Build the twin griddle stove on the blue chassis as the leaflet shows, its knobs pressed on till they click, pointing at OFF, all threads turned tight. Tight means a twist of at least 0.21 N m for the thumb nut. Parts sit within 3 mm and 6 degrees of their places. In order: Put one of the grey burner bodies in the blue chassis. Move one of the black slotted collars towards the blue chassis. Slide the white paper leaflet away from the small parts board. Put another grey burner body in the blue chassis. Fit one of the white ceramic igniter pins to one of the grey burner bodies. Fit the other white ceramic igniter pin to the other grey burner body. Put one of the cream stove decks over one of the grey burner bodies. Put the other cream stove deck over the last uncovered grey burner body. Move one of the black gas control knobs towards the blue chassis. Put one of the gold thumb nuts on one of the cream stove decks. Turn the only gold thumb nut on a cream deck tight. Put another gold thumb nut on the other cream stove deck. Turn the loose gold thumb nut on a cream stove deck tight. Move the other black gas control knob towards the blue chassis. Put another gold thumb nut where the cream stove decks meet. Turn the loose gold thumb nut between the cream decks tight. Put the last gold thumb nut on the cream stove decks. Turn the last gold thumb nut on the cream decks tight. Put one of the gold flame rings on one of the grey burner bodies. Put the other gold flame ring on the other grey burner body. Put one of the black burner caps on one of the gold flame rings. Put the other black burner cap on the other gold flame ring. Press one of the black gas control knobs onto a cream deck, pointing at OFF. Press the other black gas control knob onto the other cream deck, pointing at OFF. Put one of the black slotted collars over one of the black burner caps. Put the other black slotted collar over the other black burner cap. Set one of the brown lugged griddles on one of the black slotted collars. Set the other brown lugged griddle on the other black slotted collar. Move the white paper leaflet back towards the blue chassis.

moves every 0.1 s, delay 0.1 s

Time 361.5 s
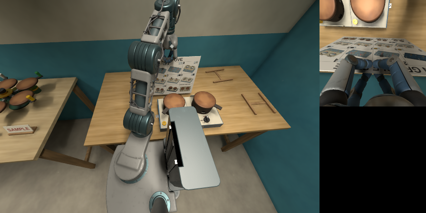C555 R513596407503600507422498562008t500486653i513500654m500512654r488500654e488551338 E404555

R504513504497501501500i494499497m498492496r506499497
R500515509i494499497m498492495r506499497
R497513520503500499500i494499497m498492495r506499497
R496511530509500497500i494499497m498492495r506499497
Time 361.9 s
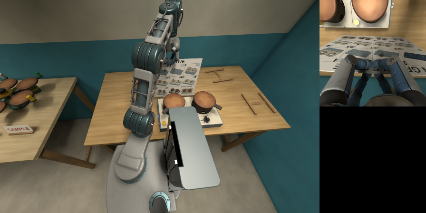C555 R515600409502600503422499563008t500486653i513500654m500512654r488500654e490553341 E404555

R496512535511500497500i494499497m498492496r506499497
R495513534510500497500i494499497m498492495r506499497
R496514530509500498500i494499497m498491495r508499496
R496512523508500498500i494499498m498489494r509499495
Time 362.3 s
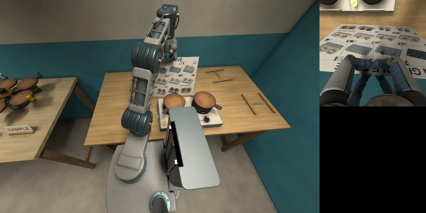C555 R513605424505598517422494563011t500486653i514500654m500516656r485500656e487556346 E404555

R497509515i494499498m498487492
R498507510t500502500m498486492r512499493
R498506507504499499500i494500499m497485491r513500492
Ri495500500m497485491r514500492
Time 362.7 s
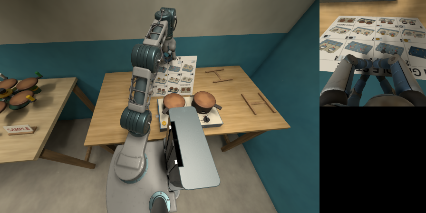C555 R513607429506598519422493563013t500486653i515500653m500518657r482500657e486558349 E404555

Rm497485491
Rt499501500m497484491
Ri496500500m497487492r513500493
Ri498500500m499494497r505500497
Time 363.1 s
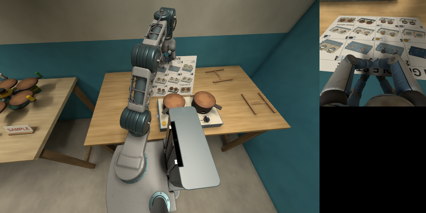C555 R513607429506598519422493563013t500486653i515500653m500518657r482500657e486558349 E404555

Rt500499500i501500500m500501500r499500500
R499503503t500497500i503500500m500503500r497500500
Rt500495501i505500501m500504500r496500500
R500498500t500481503i519500504m500516500r483500499
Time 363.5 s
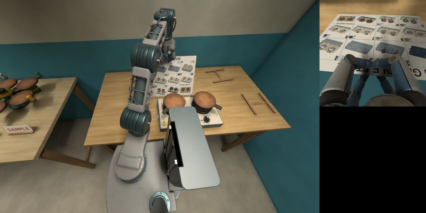C555 R512608429507598521422492562020t500483653i516500652m500522657r478500658e486558348 E404555

R501494500t500477503i531500504m500525499r474500498
R501489500t500481503i523500504m500525499r480500499
R501482500t500490502i512500502m500519498r491500500
R500479499t500495501i502500501m500511498r499500500
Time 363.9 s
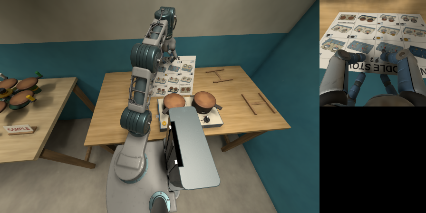C555 R513604429507597523422491562069t500460657i542500657m500548657r456500657e487557348 E404555

R500481499m500499500r502500500
R500488500m500492501
R499497500m500491502r501500500
Rm500494501
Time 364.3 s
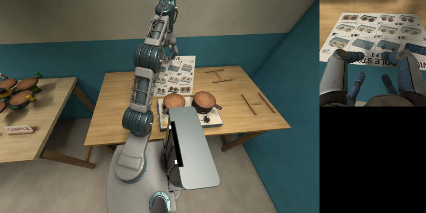C555 R513599429507597523422491562069t500458657i542500658m500546657r457500657e489559349 E404555

hold
hold
R501500500m500499500
Rt500496500i504500500m500503500r496500500
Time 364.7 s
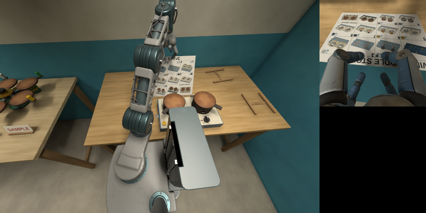C555 R513599429507597523422491562067t500458657i542500658m500543657r457500657e489559349 E404555

R497499492499500500500t500484500i516500500m500515500r485500500
R494498481497500501500t500473500i527500500m500527500r473500500
R490496469493501502500t500466500i535500500m500535500r465500500
R490495461489501504500t500464500i538500500m500538500r462500500e502489484
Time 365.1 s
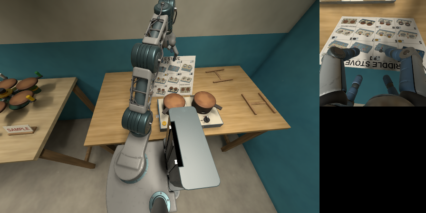C555 R511598422506598519422493563117t500431658i566500658m500567658r433500658e487555344 E404555

R488496459487500504500i527500499e504491486
R489496460487500504500t500488499e501492487
R490497467490501503500
R491498475494500502500
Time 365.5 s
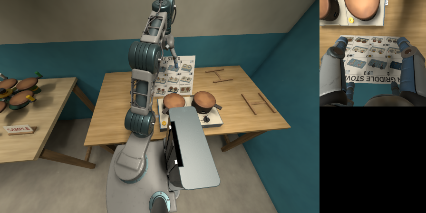C555 R506597406501600503423499564160t500407658i593500658m500593658r407500658e487551337 E404555

R496499485497500501500
hold
hold
hold
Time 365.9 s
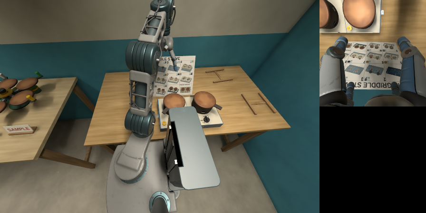C555 R505596402500600500423500564160t500407658i593500658m500594658r406500658e486549335 E404555

hold
hold
hold
hold
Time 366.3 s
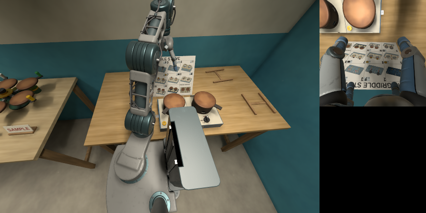C555 R505596402500600500423500564160t500407658i593500658m500594658r406500658e486549335 E404555

hold
hold
hold
hold
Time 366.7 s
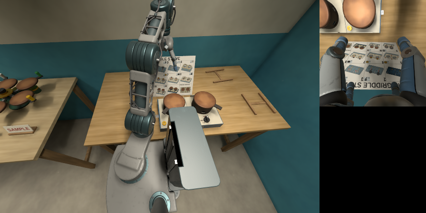C555 R505596402500600500423500564160t500407658i593500658m500594658r406500658e486549335 E404555

hold
hold
hold
hold
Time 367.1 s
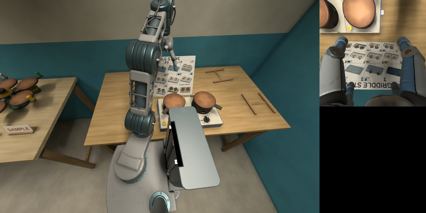C555 R505596402500600500423500564160t500407658i593500658m500594658r406500658e486549335 E404555

done
